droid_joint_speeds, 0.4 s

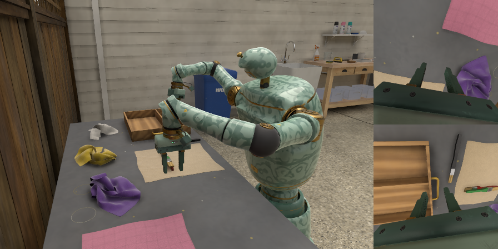R joints 28 109 0 122 140 -90 44, 441 -389 154, 19 14 -97, -21 97 10, 39. L joints 114 31 -84 81 137 -124 4, 609 174 122, 0 -1 -100, 100 -1 0, 44. Torso joints 166. Base. Camera 823 948 563, -30 -89 -33, -95 32 0

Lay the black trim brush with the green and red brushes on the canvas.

[0.95, -0.31, -0.95, 0.07, -0.01, -0.06, 0.33, 0.65, 0.01, 0.00, 0.00, 0.00, 0.01, 0.00, 0.00, 0.60, -0.002, 0.000, 0.000, 0.000]
